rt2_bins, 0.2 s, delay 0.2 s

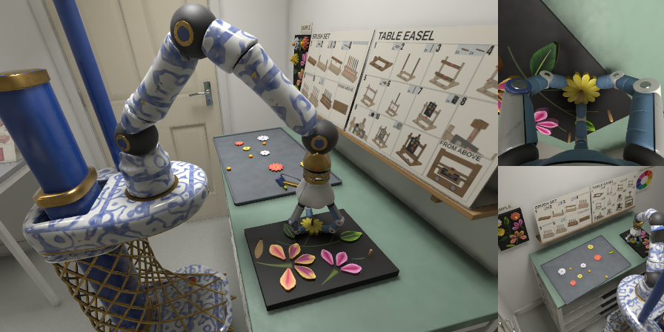R 486 -247 23, 0 0 -100, 96 29 0, 47, tips 0 -31 135, 28 16 134, -27 16 134. Base. Camera 260 -673 470, 14 86 -49, 98 -20 -6

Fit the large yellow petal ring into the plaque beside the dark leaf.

0 128 128 131 128 128 128 167 128 124 130 134 131 131 122 131 131 128 128 128
